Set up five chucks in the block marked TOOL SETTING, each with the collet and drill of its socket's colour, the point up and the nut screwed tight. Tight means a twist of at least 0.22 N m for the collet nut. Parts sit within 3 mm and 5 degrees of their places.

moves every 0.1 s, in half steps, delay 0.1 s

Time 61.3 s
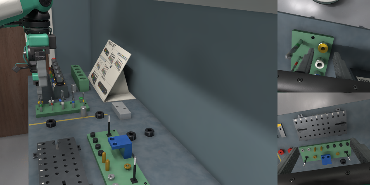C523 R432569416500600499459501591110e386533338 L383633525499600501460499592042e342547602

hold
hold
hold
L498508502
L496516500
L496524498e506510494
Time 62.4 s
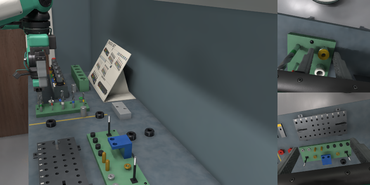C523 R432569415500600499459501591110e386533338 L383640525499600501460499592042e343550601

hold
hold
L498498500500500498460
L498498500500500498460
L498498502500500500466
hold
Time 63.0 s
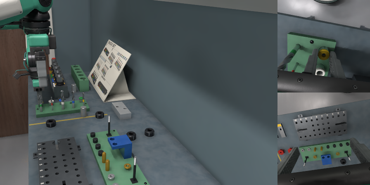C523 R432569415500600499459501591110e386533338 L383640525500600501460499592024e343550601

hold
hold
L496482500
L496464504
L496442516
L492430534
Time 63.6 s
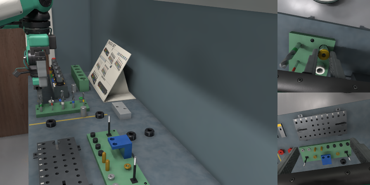C523 R432569416500600499459501591110e386532338 L383636525500600501460499592024e343548602

L490436564
L486452590e430466554
L486462604e418472558
L484464610e412480554
L484464612e410486550
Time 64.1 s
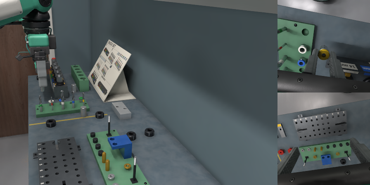C523 R432569416500600499459501591110e386533338 L381622543500600500460500591024e327539614

L484464610e414490542
L486464610e418488534
L484468612e420492528
L486466610e422492524
L486464612
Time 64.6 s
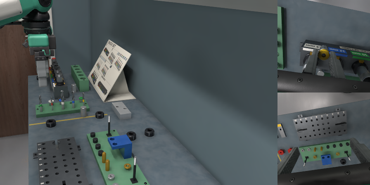C523 R432569416500600499459501591110e386533338 L376612575500600500460500591024e298535626

L486464610
L486464610
L484464610
L484466610e452496506
L486470604e462496504
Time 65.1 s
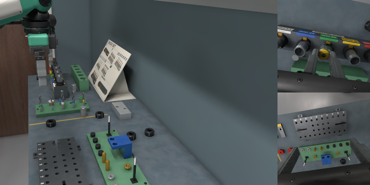C523 R432569416500600499459501591110e386533338 L372604602500600500460500592024e284536628

L488478594e476500502
L490508570e488510502
L494538546e496516502
L498560522e504518502
L498566506e514514500
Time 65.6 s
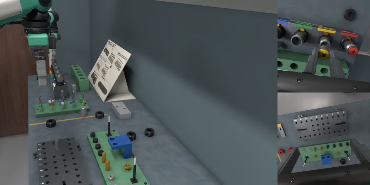C523 R432569416500600499459501591110e386533338 L369606624500600500460500591024e277538629

L498550498e512510500
L498530498
L498512498
hold
hold
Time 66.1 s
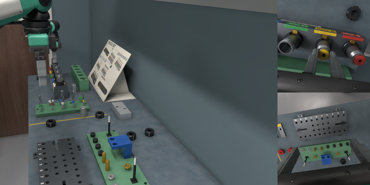C523 R432569416500600499459501591110e386533338 L369616624500600501460499591024e278540629

hold
L498500500500500500518
hold
hold
hold
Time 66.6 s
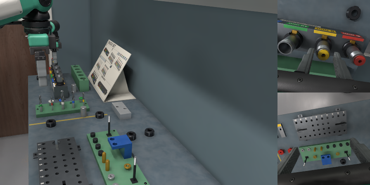C523 R432569416500600499459501591110e386533338 L369616624500600501460499591042e278540629

L498496498
hold
L498488498
L498476500
L504462490
L514452476
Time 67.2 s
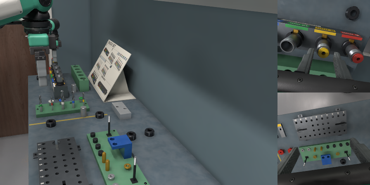C523 R432569416500600499459501591110e386533338 L370612624500600501460499591042e278539629

L530460454
L548484432
L558504416e582486486
L562512408
L564512408
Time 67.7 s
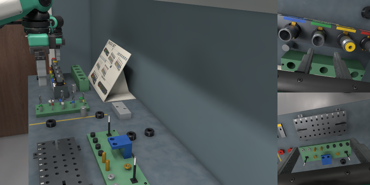C523 R432569416500600499459501591110e386533338 L381608609500600501460499591042e289536628

L564512408
L562512408
L562512408e594502462
L564514406e594500456
L564514408e590502452
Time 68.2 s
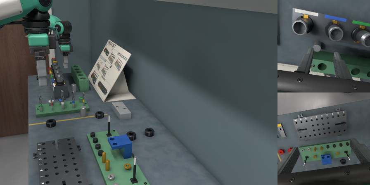C523 R432568416500600499459501591110e386533338 L399611585500600501459499591042e313536621

L562512408e590508446
L564512408e586512442
L564512410e582514438
L562512410e580514432
L558518414e572518432
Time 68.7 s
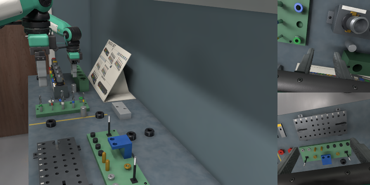C523 R432569416500600499459501591110e386533338 L418615561500600501460499591042e337537606

L552526424e564524434
L538544444e550534446
L520568468e534544462
L508580488498500498500e520548478
L500578500
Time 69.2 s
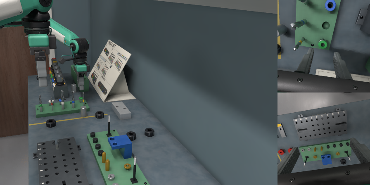C523 R432569415500600499459501591110e386532338 L429628545500600501460499591042e352544592

L498560502
L496538500
L498518500
hold
hold
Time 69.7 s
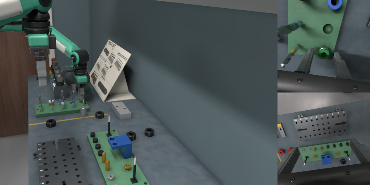C523 R432569415500600499459501591110e386533338 L429640545500600501460500592042e353552590

hold
L496500502
hold
L498502500
L498500500
hold
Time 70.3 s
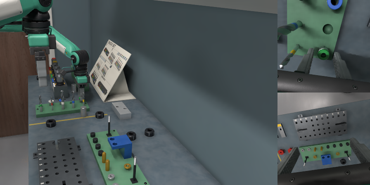C523 R432569415500600499459501591110e386533338 L429640545500600500460500592042e353552590

hold
L498498502500500500460
L498498502500500500460
L496498500500500500460
hold
hold
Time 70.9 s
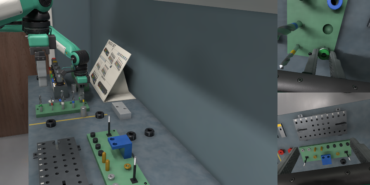C523 R432569415500600499459501591110e386533338 L429640545500600501460500592024e353552590

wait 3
L498484502
L498464502
L494436504
L488416510
L476416528
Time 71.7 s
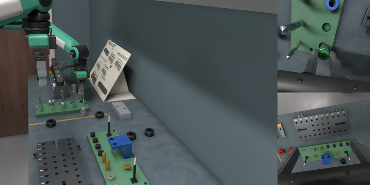C523 R432569415500600499459501591110e386533338 L428629546501600501460500592024e351546592

L458434548
L442450570e442466560
L434458580e432470564
L430462586e428478562
L430464584e424482558
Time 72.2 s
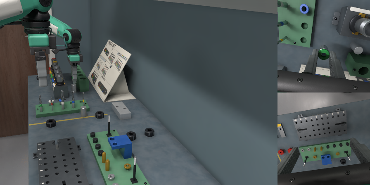C523 R432569416500600499459501591110e386533338 L415616561501600500460500591024e339538605

L430464584e420482554
L430464586e416482550
L428464586
L428464586
L428464586
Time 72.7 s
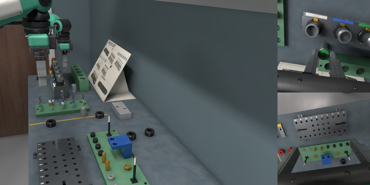C523 R432569416500600499459501591110e386533337 L397607583500600500460500591024e316533619

L430464586
L436470578
L442482570e430500518
L456512552e456504510
L472540534
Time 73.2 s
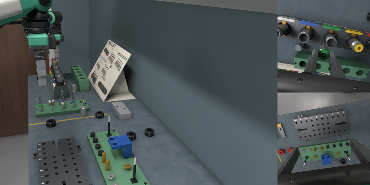C523 R432568416500600499459501591110e386533338 L380600603500600500459500591024e292533627

L486560514
L496562504
L498548500
L498530500
hold
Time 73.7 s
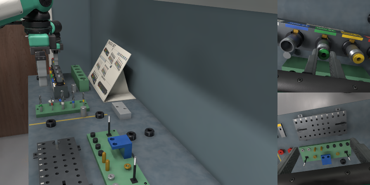C523 R432569416500600499459501591110e386533338 L378615606500600500460500591024e289538628

L496502500
hold
hold
L496500500500500500518
hold
hold
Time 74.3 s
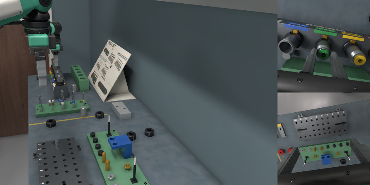C523 R432569416500600499459501591110e386533338 L378616606500600500460500591042e289539628

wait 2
L500496498
L498488498
L498478500
L500466492
L506452476
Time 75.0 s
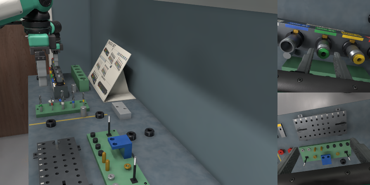C523 R432569416500600499459501591110e386533338 L378614606500600500460500591042e289538628

L516458454
L524480430e552482486
L532502412e566484482
L534510402
L534512400
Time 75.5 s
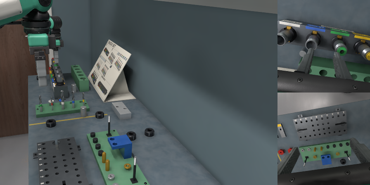C523 R432569416500600499459501591110e386533338 L384607590500600500460500591042e302534625

L534512398500502500500
L534514400
L536514400e584498458
L536512402e584496452
L534512402
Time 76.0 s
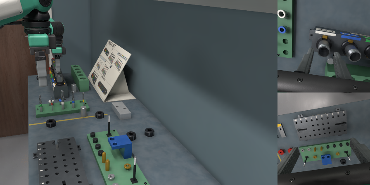C523 R432569416500600499459501591110e386533338 L395611563500600501460499592042e324533615

L532512402
L532514404
L528522418
L522538438
L514558460
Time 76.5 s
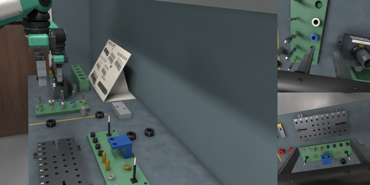C523 R432569415500600499459501591110e386533338 L404616539500600501460499592042e342537602

L504580482e526542478
L498586496e518544484
L498572500
L498554500
L498532500
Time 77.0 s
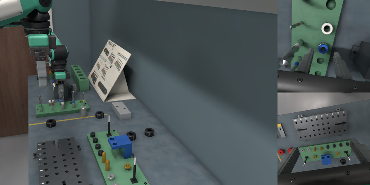C523 R432569416500600499459501591110e386533338 L406636535500600501460499592042e347547598

L498518502
L498506502
hold
hold
L496498500500498500460
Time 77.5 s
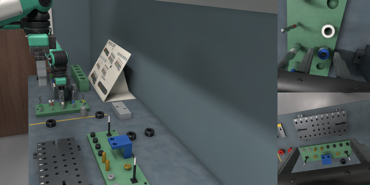C523 R432569415500600499459501591110e386533338 L406640535500600501461499592042e347549598

L496498500500498500460
L498498502500500500468
L498498502
hold
hold
L498482500
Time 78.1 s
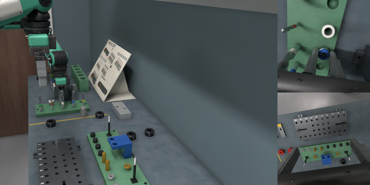C523 R432569416500600499459501591110e386533338 L406640535500600501460499592024e347549598

L498464500
L498434502
L496412502
L494398506
L490406516
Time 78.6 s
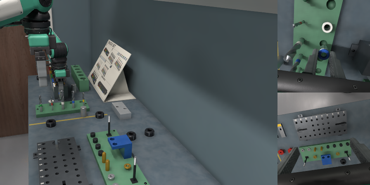C523 R432569416500600499459501591110e386533338 L406625535500600501460500592024e344540600

L484424540e466456526
L476442562
L468456584
L462464598
L460470602
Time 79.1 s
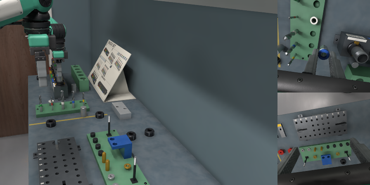C523 R432569416500600499459501591110e386534338 L400608550500600500460500592024e329532611

L460470602e424492546
L462470602e422492542
L462470600e422496538
L464478592e432500530
L470490580
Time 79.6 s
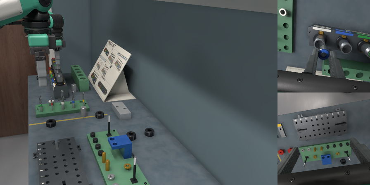C523 R432569415500600499459501591110e386534338 L391601574500600500460500592024e311531620

L478516558
L486544536
L492560518
L496564506
L498546500
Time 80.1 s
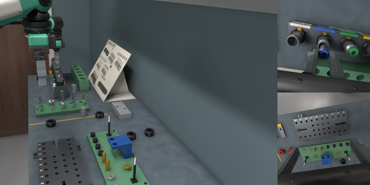C523 R432569416500600499459501591110e386533338 L386608588499600500460500592024e302535624

L498528498
L498512500
L498504500
hold
hold
L498500500500500498518
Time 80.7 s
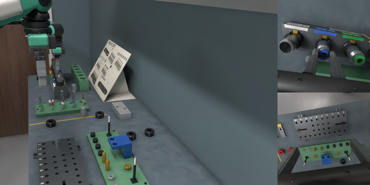C523 R432569416500600499459501591110e386533338 L386615588499600500460500592024e303538625

L498498500
hold
hold
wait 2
L498490500
L498478500e502488498
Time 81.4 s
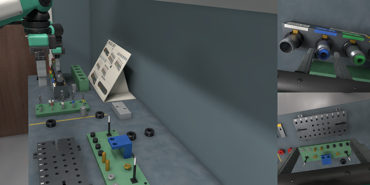C523 R432569416500600499459501591110e386533338 L386615588500600500460500592042e303538625

L498464490e504478496
L500454474
L504464450
L508490424
L510512406
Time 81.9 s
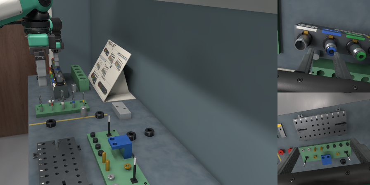C523 R432569416500600499459501591110e386533338 L387607580500600500460500592042e305534623

L512520396e572500468
L512522392e576498462
L510522394
L510522392
L510522394
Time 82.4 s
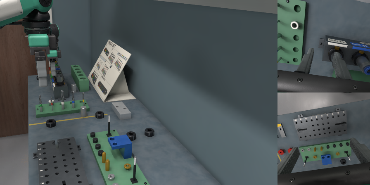C523 R432569416500600499459501591110e386534338 L392613550500600501460499592042e327534613

L510528404
L508536418
L504552440e548526462
L502572468e536536470
L500582486
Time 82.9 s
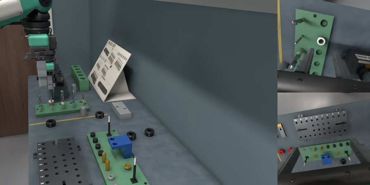C523 R432569415500600499459501591110e386534338 L394623531500600501460499592042e341539603

L498574496
L498554500
L496538502
L498520502
hold
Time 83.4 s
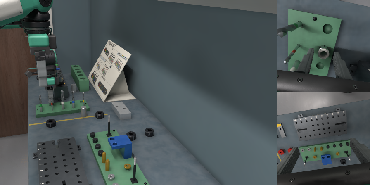C523 R432569416500600499459501591110e386533338 L394639530500600500460500592042e345548600

L498498500
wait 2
L498498502500500500460
L498498502500500500460
L498498502500500500468
hold
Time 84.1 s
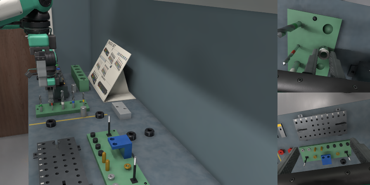C523 R432569415500600499459501591110e386533338 L395640530500600500460500592024e345549600

hold
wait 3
L496484500
L496466502
L498438512
L496420526
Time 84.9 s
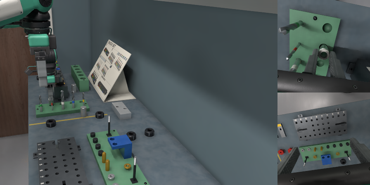C523 R432569416500600499459501591110e386533338 L395633531500600501460500592024e343545601

L496416550
L496422572e450454538
L498428586
L498430588
L498432588
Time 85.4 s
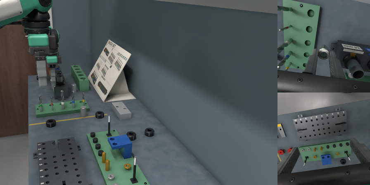C523 R432569416500600499459501591110e386534338 L394613549500600500460500592024e329534612

L498434584
L498444576
L498462564
L498500548e482500510
L498534532e494512506
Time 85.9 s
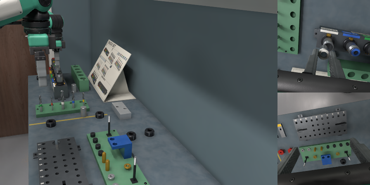C523 R432569416500600499459501591110e386534338 L394602567500600500460500592024e317531618

L498556516e502524504
L498560506
L498546500
L498526498
L496512500
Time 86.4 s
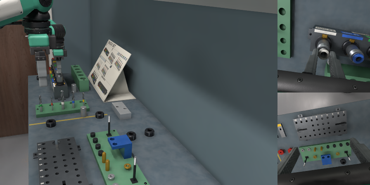C523 R432569416500600499459501591110e386533338 L394614569500600500460500592024e318536618

hold
hold
hold
L496500500500500502512
hold
L498498500500500500500
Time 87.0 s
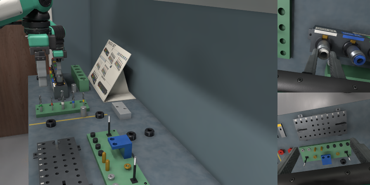C523 R432569416500600499459501591110e386534338 L394615569500600500460500592036e318537618

hold
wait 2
L498490502
L498478500500496500500
L498464490500494500500
L500454474500494500500
